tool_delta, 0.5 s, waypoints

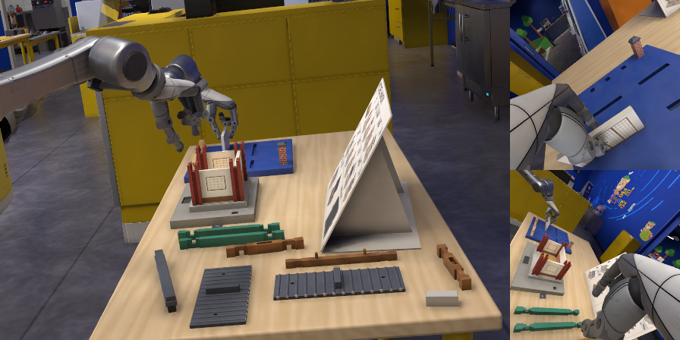R -162 297 1325, 15 96 23, 53 -27 81, 24, tips 14 23 134, 17 79 135, 7 47 80, -11 44 71. L -143 480 2118, 0 100 0, -100 0 4, 5, tips 16 -36 134, 17 -67 136, 7 -47 80, -11 -44 72. Base. Camera 536, -3 27 96, 99 11 0

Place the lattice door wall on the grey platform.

R500500500t500499500i500500501m500500500r500500500 L500500503500500500495t502493500i501509500m500500500r500500499 B500500500
